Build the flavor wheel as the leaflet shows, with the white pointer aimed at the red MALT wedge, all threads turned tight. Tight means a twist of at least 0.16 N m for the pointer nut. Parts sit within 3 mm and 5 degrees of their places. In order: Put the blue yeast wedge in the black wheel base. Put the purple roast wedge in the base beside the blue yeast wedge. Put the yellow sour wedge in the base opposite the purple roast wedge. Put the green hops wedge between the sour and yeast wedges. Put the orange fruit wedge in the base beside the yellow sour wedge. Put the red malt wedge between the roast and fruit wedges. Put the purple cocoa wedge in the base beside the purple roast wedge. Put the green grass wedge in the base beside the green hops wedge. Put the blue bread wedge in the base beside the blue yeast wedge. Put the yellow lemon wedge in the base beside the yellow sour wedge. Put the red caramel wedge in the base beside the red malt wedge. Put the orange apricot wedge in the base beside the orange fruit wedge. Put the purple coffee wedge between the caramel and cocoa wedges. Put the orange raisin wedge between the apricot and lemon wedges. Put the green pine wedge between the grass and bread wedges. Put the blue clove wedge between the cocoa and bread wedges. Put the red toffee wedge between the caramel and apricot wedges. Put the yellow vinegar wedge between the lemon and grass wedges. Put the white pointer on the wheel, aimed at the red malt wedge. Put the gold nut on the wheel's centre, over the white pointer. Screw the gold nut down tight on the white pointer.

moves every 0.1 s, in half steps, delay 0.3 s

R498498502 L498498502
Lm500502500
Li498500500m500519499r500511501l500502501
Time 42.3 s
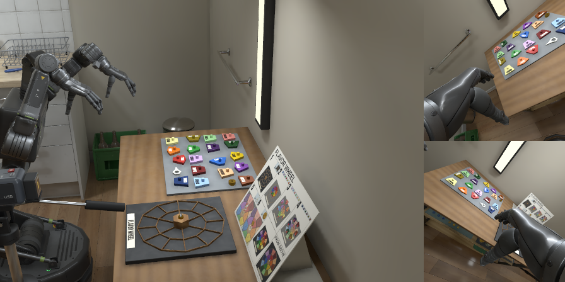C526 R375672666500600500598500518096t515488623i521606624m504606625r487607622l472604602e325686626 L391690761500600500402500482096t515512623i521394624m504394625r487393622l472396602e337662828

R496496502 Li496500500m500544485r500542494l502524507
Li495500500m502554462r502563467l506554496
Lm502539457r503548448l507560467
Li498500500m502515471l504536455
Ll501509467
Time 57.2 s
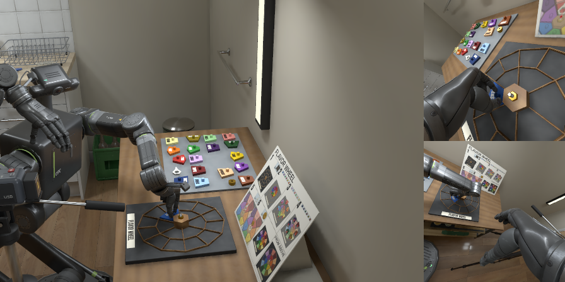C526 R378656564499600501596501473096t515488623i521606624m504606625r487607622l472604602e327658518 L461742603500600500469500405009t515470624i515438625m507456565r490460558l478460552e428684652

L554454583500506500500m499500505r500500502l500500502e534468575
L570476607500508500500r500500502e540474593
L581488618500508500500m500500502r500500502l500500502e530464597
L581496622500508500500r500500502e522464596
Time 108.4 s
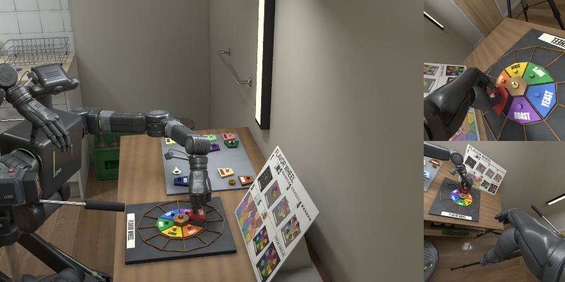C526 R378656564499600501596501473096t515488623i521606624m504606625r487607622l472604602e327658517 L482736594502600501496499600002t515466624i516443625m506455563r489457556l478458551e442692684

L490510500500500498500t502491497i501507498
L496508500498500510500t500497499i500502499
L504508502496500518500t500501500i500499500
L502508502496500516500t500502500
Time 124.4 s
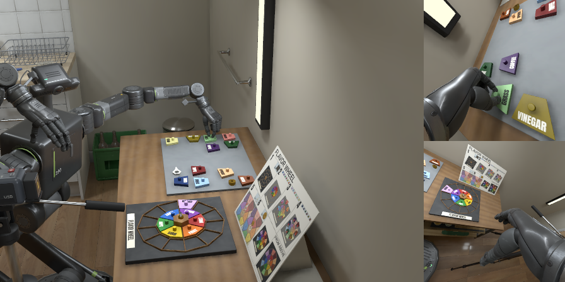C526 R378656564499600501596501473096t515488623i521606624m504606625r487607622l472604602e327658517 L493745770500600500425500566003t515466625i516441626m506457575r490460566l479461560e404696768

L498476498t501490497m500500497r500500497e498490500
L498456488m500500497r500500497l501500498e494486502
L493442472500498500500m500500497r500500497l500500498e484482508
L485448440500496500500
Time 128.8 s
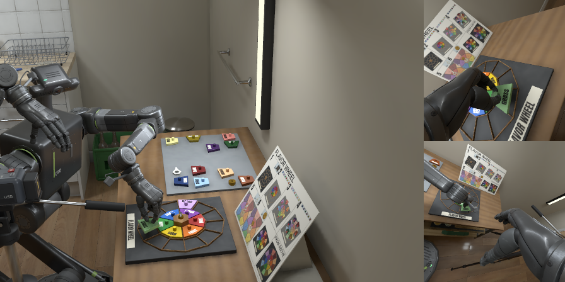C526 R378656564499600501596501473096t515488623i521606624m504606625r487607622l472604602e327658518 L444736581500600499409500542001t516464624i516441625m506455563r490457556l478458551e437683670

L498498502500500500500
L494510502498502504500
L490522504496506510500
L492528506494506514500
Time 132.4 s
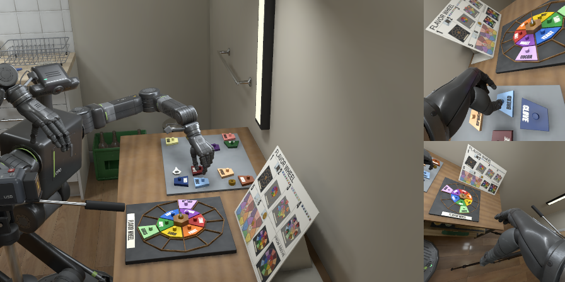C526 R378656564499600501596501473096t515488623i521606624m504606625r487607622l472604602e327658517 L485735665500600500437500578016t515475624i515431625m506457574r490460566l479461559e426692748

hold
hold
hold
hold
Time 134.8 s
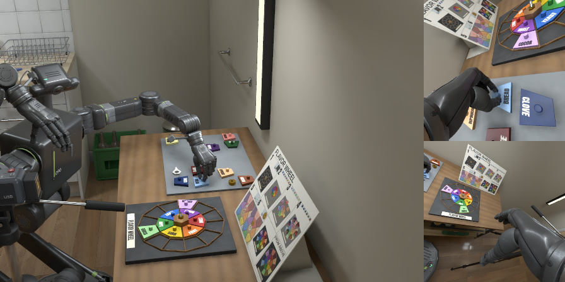C526 R378656564499600501596501473096t515488623i521606624m504606625r487607622l472604602e327658517 L486745666500600501437500578004t515468624i516443626m506457574r490460566l479461559e426696748

L486442480498508500500m500500497r500500497l501499497
L469446457500518500500i501510497m500500497r500500497
L448462429500528500500m500500497r500500497l500500498e519482474
L434482407500536500500m500500497r500499497l500500498e529486457
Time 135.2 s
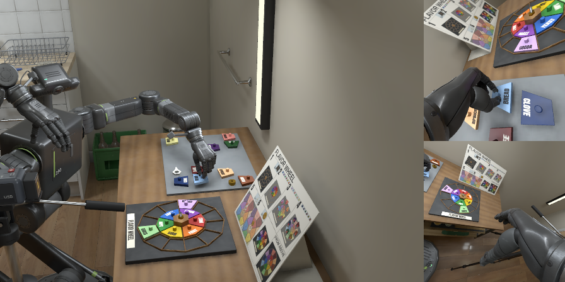C526 R378656564499600501596501473096t515488623i521606624m504606625r487607622l472604602e327658517 L485740665500600500439500579002t515466624i516443625m506456570r490460562l479461556e426695748

L428492398500540500500e533492449
L426496396500542500500m500500497r500499498l500499498e535500441
L424500396500542500500e535502437
L422498394498542500500e534500429
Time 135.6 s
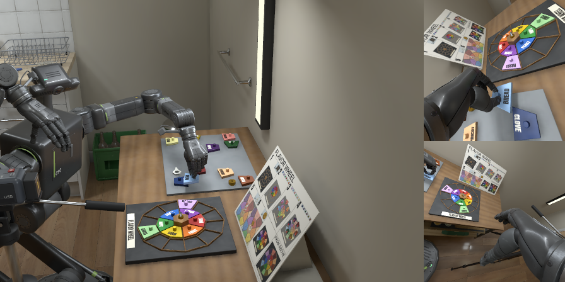C526 R378656564499600501596501473096t515488623i521606624m504606625r487607622l472604602e327658517 L475734651500600500455500589002t515466624i516443625m507456567r490460558l479460553e429691743

L426498396498542500500m500499498r499499499l500499499
L428498398498540500500
L428504400500540502500
L438508415500534500500r500498499
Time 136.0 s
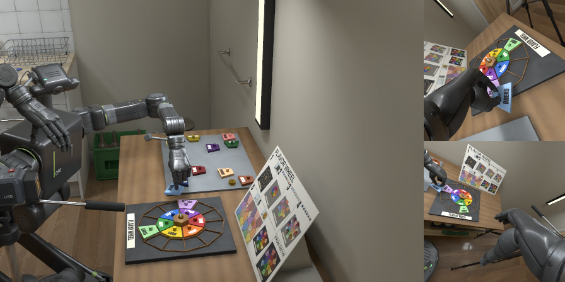C526 R378656564499600501596501473096t515488623i521606624m504606625r487607622l472604602e327658517 L461734630500600500482500598002t515466624i516443625m507456564r490459557l478459552e436691731

L455512439500524500500e513506442
L473510469498514500500e505502468
L488504488
hold
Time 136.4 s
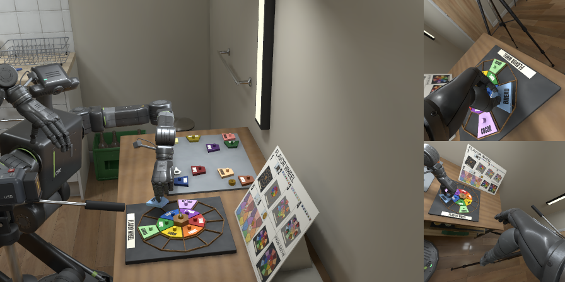C526 R378656564499600501596501473096t515488623i521606624m504606625r487607622l472604602e327658517 L447736610500600500508500600002t515466624i516443625m507455563r490457556l478458551e442693711

hold
hold
hold
hold
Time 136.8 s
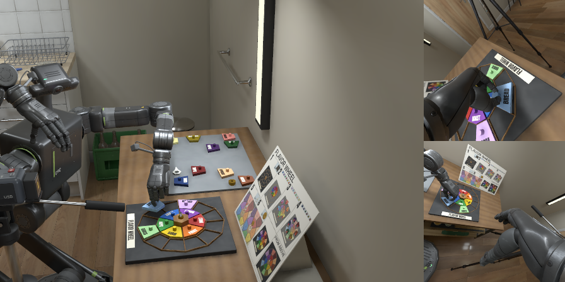C526 R378656564499600501596501473096t515488623i521606624m504606625r487607622l472604602e327658517 L446736609499600500511500599002t515466624i516443625m507455563r490457556l478458551e442693710

L498498504
hold
hold
hold
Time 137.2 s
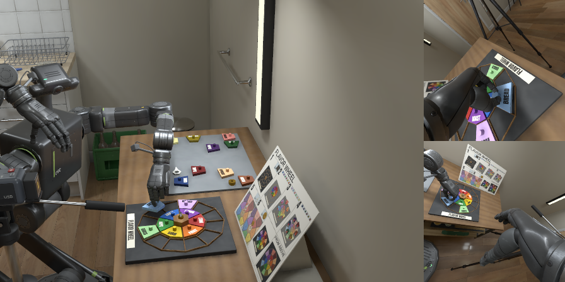C526 R378656564499600501596501473096t515488623i521606624m504606625r487607622l472604602e327658517 L446736609499600500511500599002t515466624i516443625m507455563r490457556l478458551e442693710

L502508506504498504500
L504518506508498510500
L504526504510498512500
L504526500508498510500
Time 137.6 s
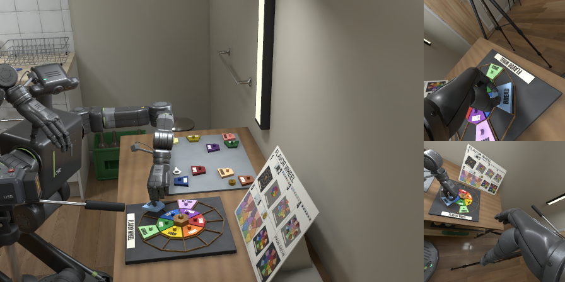C526 R378656564499600501596501473096t515488623i521606624m504606625r487607622l472604602e327658517 L446737609499600500511500599002t515466624i516443625m507455563r490457556l478458551e442693710

L506518498
L508508498498500498500t501492498i501507498
L502504502492500490500t500497499i500503499
L496506506490500484500t500501500i500499500
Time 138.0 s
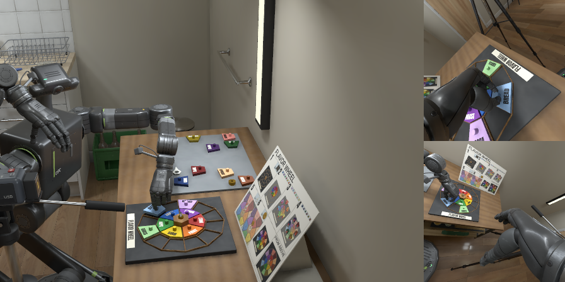C526 R378656564499600501596501473096t515488623i521606624m504606625r487607622l472604602e327658517 L447742609492599506510495599002t515466624i516443625m507455563r490457556l478458551e443696706

L494506506492500486500t500502500
Lt500502500i500499500
Lt500504500i500499499
Li500498499
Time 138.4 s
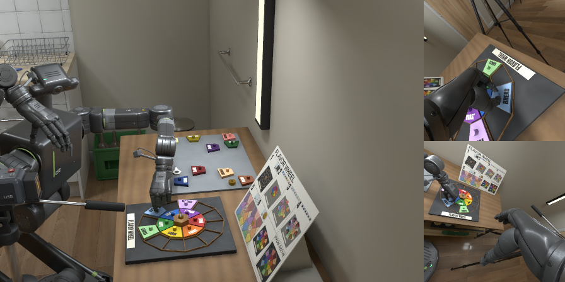C526 R378656564499600501596501473096t515488623i521606624m504606625r487607622l472604602e327658517 L447743609499600501510499600004t515467624i516441626m507455563r490457556l478458551e442697709

L498498502t500501500
L498490502t500499500i499497500m500501503r500502502l500501502
L498480502498500502500m500500504r500501504l501502503
L498468512t500505501i500493501m500502505r500502507l501502505
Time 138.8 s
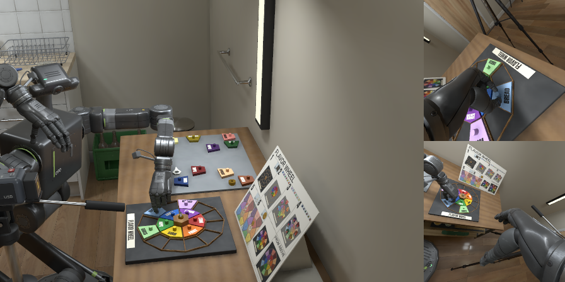C526 R378656564499600501596501473096t515488623i521606624m504606625r487607622l472604602e327658517 L447744609500600500510500600008t515470624i516440625m507455563r490457556l478458551e442697710

L499462530500502500500i500494500m500501506
L499468560500506500500m499500504r500500503e491484550
L500482594500508500500t500502500m499499504r500500502l500500502e480494582
L501494620500510500500m500500502r500501503e468506605
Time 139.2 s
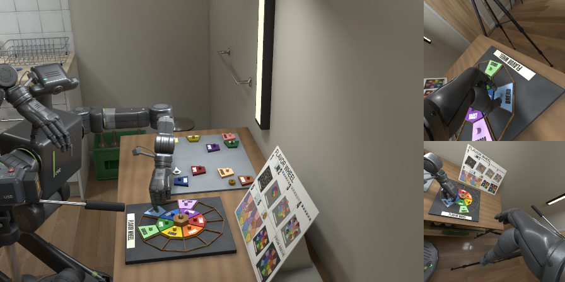C526 R378656564499600501596501473096t515488623i521606624m504606625r487607622l472604602e327658517 L447740610499600500510500600012t515472624i515434625m507457568r490459561l479461555e442696710

L499498632500510500500m500500502l500500502e456512613
L497500638500512502500m500500502e448512611
L497500638500512502500l500500501e440510607
L499498636500512502500e434508599
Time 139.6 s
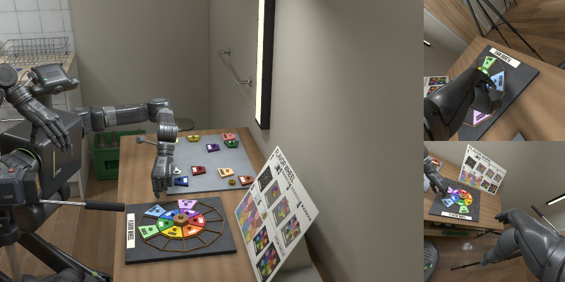C526 R378656564499600501596501473096t515488623i521606624m504606625r487607622l472604602e327658517 L447737632500600499516501599016t515475625i515431625m506457572r490460565l478461558e436695731

L499500638502512500500e428506594
L499500638502512500500e426502584
L499500638502512502500e424500576
L499498638500512502500
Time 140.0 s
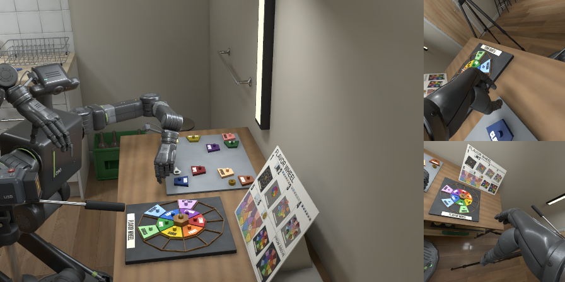C526 R378656564499600501596501473096t515488623i521606624m504606625r487607622l472604602e327658517 L447737655500600499523501597016t515475625i515431625m506457574r490460566l478461559e427697747

L499498638500512502500
L499502636502512500500
L501500636502512500500
L501500636502512502500
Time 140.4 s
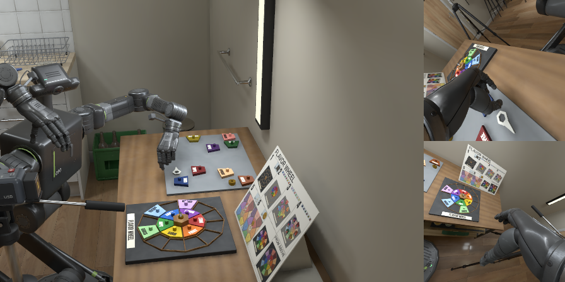C526 R378656564499600501596501473096t515488623i521606624m504606625r487607622l472604602e327658517 L447737686500600499531501595016t515475625i515431625m506457574r490460566l478461559e408697765

L501500638502512502500
L501500638502512502500
L501500638502512500500
L501500638500512500500
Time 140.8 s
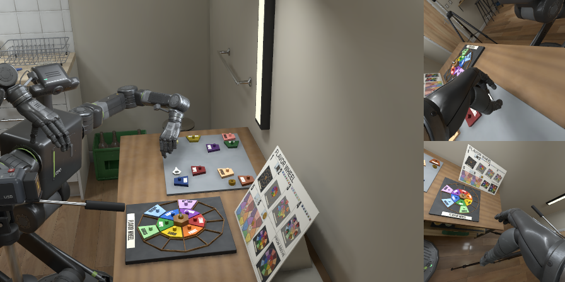C526 R378656564499600501596501473096t515488623i521606624m504606625r487607622l472604602e327658517 L447737709500600499538501593016t515475625i515431625m506457574r490460566l478461559e398696771

L501500636500512500500
L501500636502512502500
L501500630502512502500
L500502610502510500500
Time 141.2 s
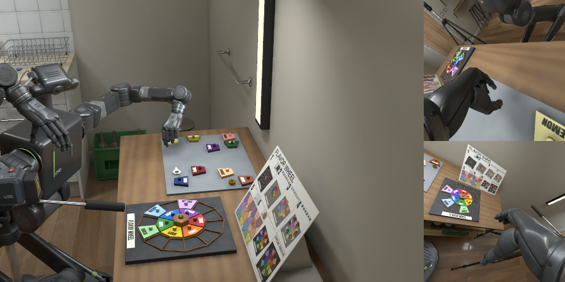C526 R378656564499600501596501473096t515488623i521606624m504606625r487607622l472604602e327658517 L447737736500600498545501589016t515475625i515431625m506457574r490460566l478461559e390695775

L500506578502506500500
L501504544
L500502518504502502500
hold
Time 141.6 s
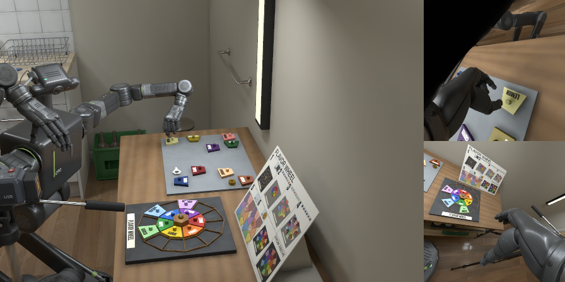C526 R378656565499600501596501473096t515488623i521606624m504606625r487607622l472604602e327658517 L447738761500600498551502586016t515475625i515431625m506457574r490460566l478461559e389695775

hold
hold
hold
L502498498
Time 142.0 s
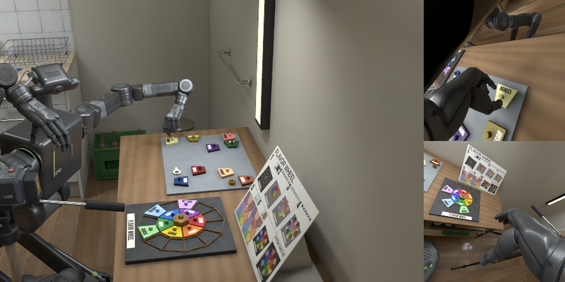C526 R378656564499600501596501473096t515488623i521606624m504606625r487607622l472604602e327658517 L447738764499600500552501585016t515475625i515431625m506457574r490460566l478461559e389695775

L502498496
L502498494
hold
hold
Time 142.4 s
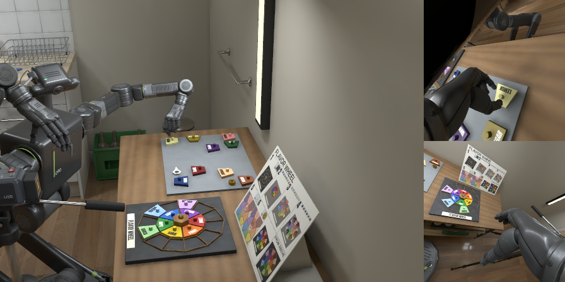C526 R378656564499600501596501473096t515488623i521606624m504606625r487607622l472604602e327658517 L448738764499600500552501585016t515475625i515431625m506457574r490460566l478461559e390695775

hold
L500508500t500499500i500499500
L500518500500500498500t500494499i500504500m500500499r500500499
L500524500t500497500i500501500m500500501r500500501
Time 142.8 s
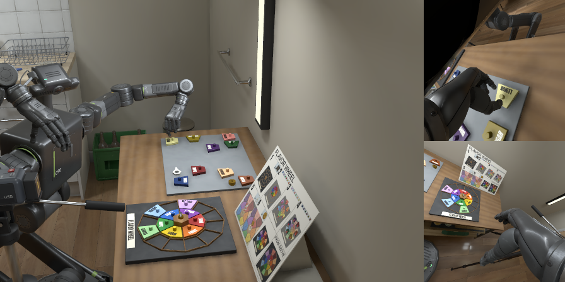C526 R378656564499600501596501473096t515488623i521606624m504606625r487607622l472604602e327658517 L448738763499600500552501585016t515475625i515431625m506457574r490460566l478461559e390695775

L500524500t500496500i500504500m500500501
L500522500t500497500i500504500
L500516500t500496500
L500508498t500496500i500504500
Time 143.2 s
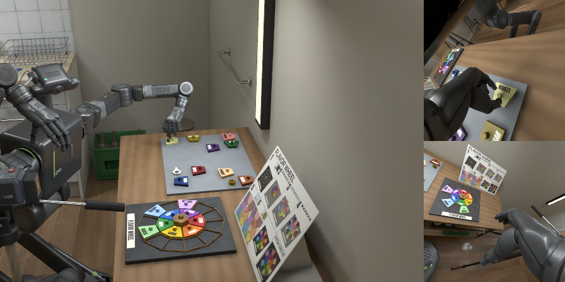C526 R378656564499600501596501473096t515488623i521606624m504606625r487607622l472604602e327658517 L448743763500600500552500585011t515471624i516433625m506457574r490460566l478461559e389696775

Lt500496500i500504500r500500499
Lt500496500i500504500
Lt500496500i500504500
Lt499500500i500501500
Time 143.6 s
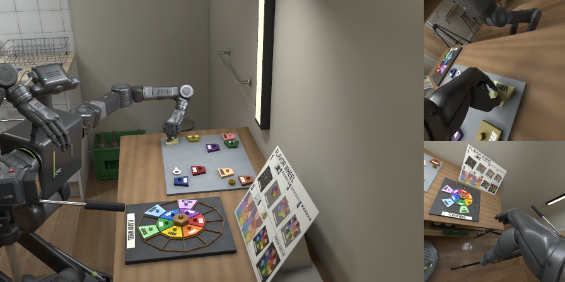C526 R378656564499600501596501473096t515488623i521606624m504606625r487607622l472604602e327658517 L448745763500600500552500585005t515467624i516437625m506457574r490460567l478461559e389696775

Lt500496499i500504499m500500499
Lt501491497i501508497m500500497r500500498l501500498
L500490498t501489496i502511496r500500497
L500474498m500500497r500500497l501499497
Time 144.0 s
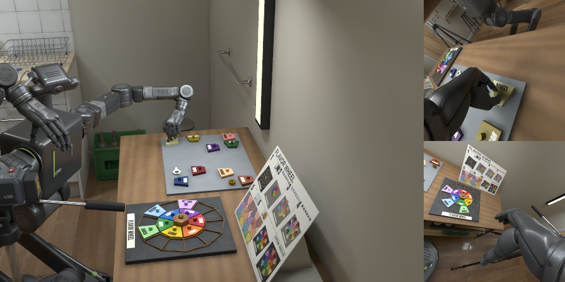C526 R378656564499600501596501473096t515488623i521606624m504606625r487607622l472604602e327658517 L448745763500600500552500585002t515465625i516440626m506457574r490460566l478461559e389696775

L502452488500498500500t501489497m500500497r500500497
L503432472500494500500m500500497r500500497l500500498
L507426440500488500500m500500497r500500497l500500498
L510434404502482500500
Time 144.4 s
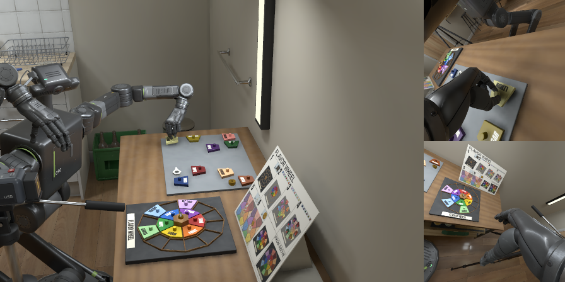C526 R378656564499600501596501473096t515488623i521606624m504606625r487607622l472604602e327658517 L448742763500600500552500585000t515464624i516441625m506456571r490460563l479460556e389696775

L513450372500478500500t501489496m500500497r500499497l500499498
L513474358500474502500
L513490354498472500500m500500497l500499498
L513498352498472500500i501511497m500500497r500499498l500499498
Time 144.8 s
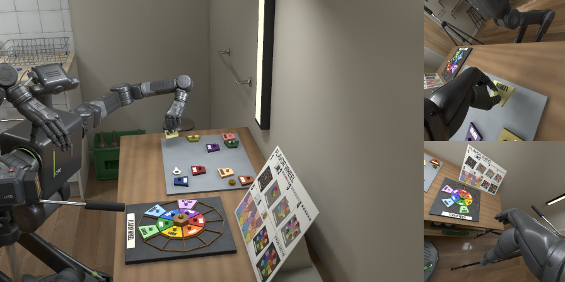C526 R378656565499600501596501473096t515488623i521606624m504606625r487607622l472604602e327658517 L450730750500600501544499590000t515464624i516441625m506456568r490460560l479460554e390695775

L515498354498472500500
L515500352498472500500m500499498r499499499
L515500354498472500500e553506473
L515500354498472498500e559502467
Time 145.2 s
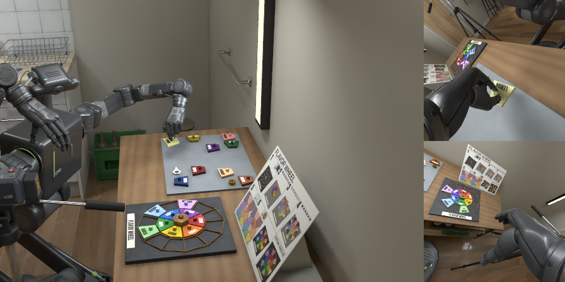C526 R378656564499600501596501473096t515488623i521606624m504606625r487607622l472604602e327658517 L452727722500600501527499596000t515463624i516441625m507456564r490459557l478458551e393695773

L515498354500472498500i502511496r500498499
L515500352500472498500
L515500352498470498500
L515500352498470498500e580500428
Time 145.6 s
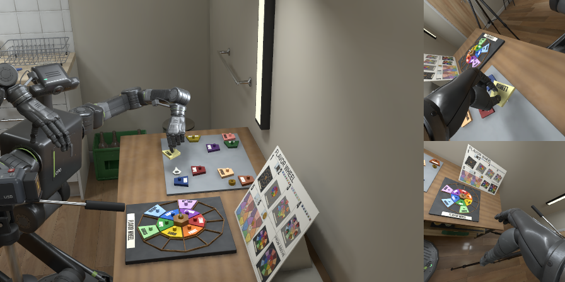C526 R378656564499600501596501473096t515488623i521606624m504606625r487607622l472604602e327658517 L455727694499600501509499600001t515463624i516441626m507455562r490458556l478458551e404697768

L515500354498472500500e580494418
L515498354498472498500e578490408
L515498356498472498500e574490398
L515498354500472498500e570488388
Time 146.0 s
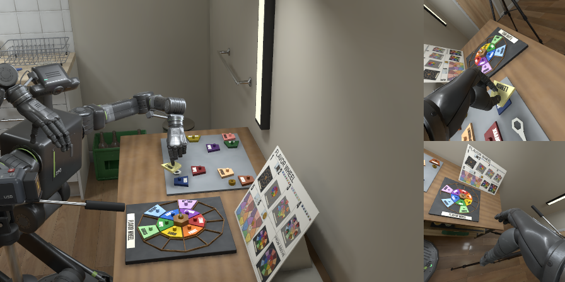C526 R378656564499600501596501473096t515488623i521606624m504606625r487607622l472604602e327658517 L457728665499600501490499599001t515464624i516441625m507455562r490457555l478458551e419698756

L515500356500472498500e561486381
L515500356500472498500e553484371
L513500354498472498500e543484367
L513500356498472498500e531482361
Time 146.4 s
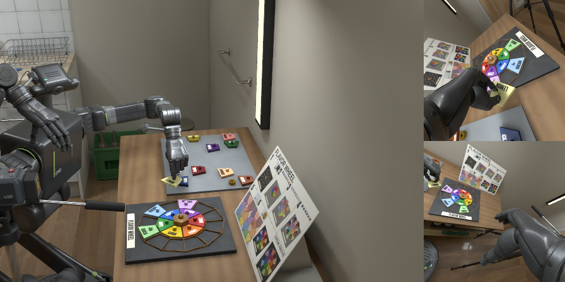C526 R378656564499600501596501473096t515488623i521606624m504606625r487607622l472604602e327658517 L460727637499600501472499596001t515464624i516441625m507455562r490457555l478458551e433696736

L515498354498472498500
L515498358500472498500
L515502358500472498500
L515506356500470496500
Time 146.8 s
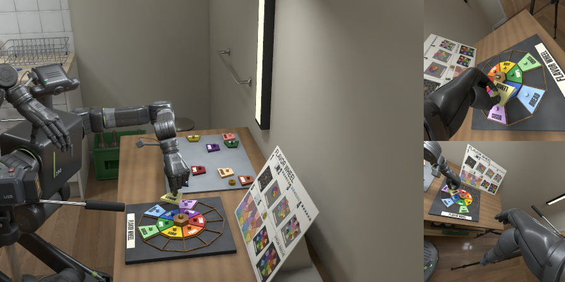C526 R378656564499600501596501473096t515488623i521606624m504606625r487607622l472604602e327658517 L462728608499600500455499589001t515464624i516441625m507455562r490457555l478458551e442692711

L513516368500472496500e467494353
L511534384500476498500e457504371
L510542420500484498500
L505538454498490498500
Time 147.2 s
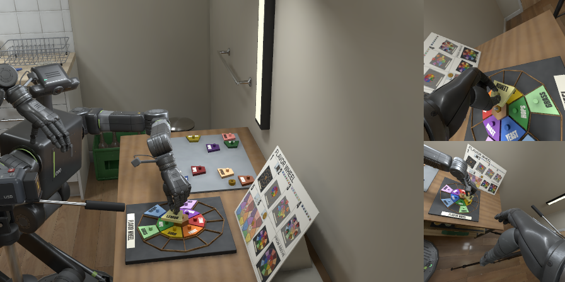C526 R378656564499600501596501473096t515488623i521606624m504606625r487607622l472604602e327658517 L465728580499600500439499579001t515464624i516441625m507455562r490457555l478458551e441690681

L504526484
L502512498
L502502502500500498500
hold
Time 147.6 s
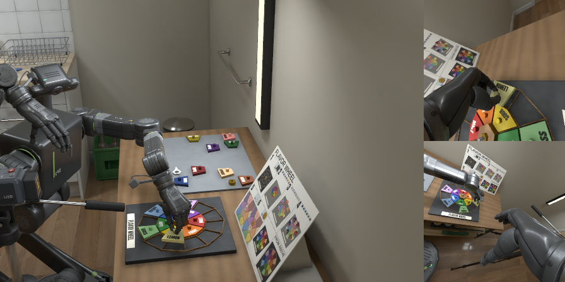C526 R378656564499600501596501473096t515488623i521606624m504606625r487607622l472604602e327658518 L466736565499600500431499572001t515464624i516441625m507455562r490457555l478458551e434692661

hold
hold
hold
L498498506
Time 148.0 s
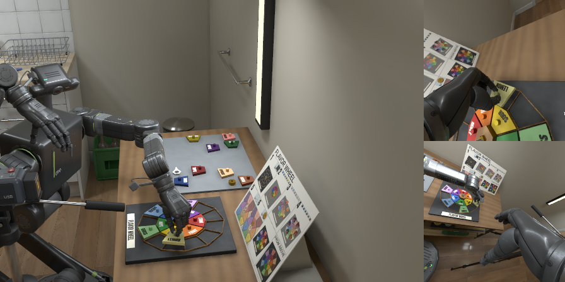C526 R378656564499600501596501473096t515488623i521606624m504606625r487607622l472604602e327658518 L466737565500600500431500572001t515464624i516441625m507455562r490457555l478458551e434693660

L498496508
hold
hold
L498498502
